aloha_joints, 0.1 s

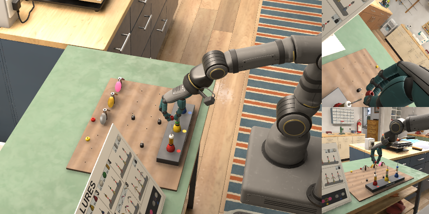R joints -4 -17 16 118 -4 42 14, 411 141 172, 0 0 -100, 99 17 0, 7, tips 13 30 104, 20 49 105, 6 50 105. Torso joints 448. Base. Camera 215 1253 1232, 15 -72 -67, -97 -23 3
[-0.073, -0.293, 0.286, 2.055, -0.061, 0.732, 0.237, 0.08, 0.013, 0.030, 0.104, 0.020, 0.049, 0.105, 0.006, 0.050, 0.105, 0.448, 0.000, 0.000, 0.000]

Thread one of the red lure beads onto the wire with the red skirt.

[-0.071, -0.290, 0.293, 2.089, -0.068, 0.696, 0.251, 0.00, 0.014, 0.038, 0.102, 0.019, 0.045, 0.104, 0.005, 0.046, 0.104, 0.448, 0.000, 0.000, 0.000]
